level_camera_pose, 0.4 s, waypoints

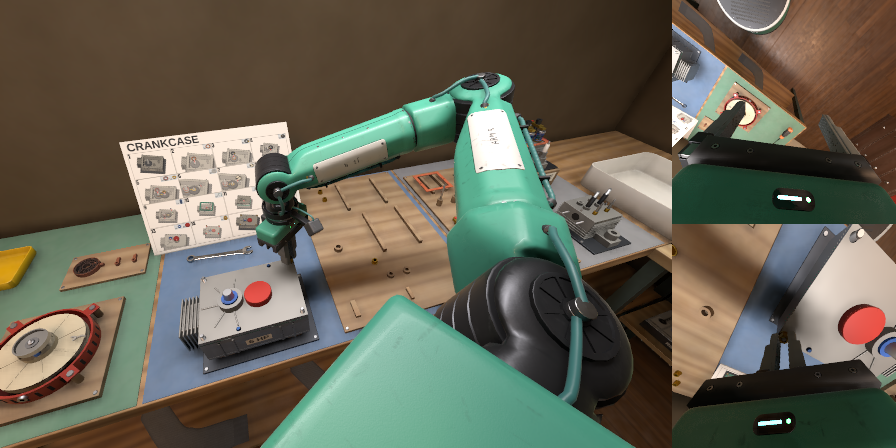R -106 501 440, 0 100 0, -50 0 -87, 12. L -517 172 -49, 0 100 0, -66 0 -75, 110. Base. Head -49 42. Camera 600, 0 67 74, 100 0 0
R473625360500600500450500413012 L371543238500600500434500425110 B500500500 E500500

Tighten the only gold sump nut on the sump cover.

R473625360501600501420501439000 E501500
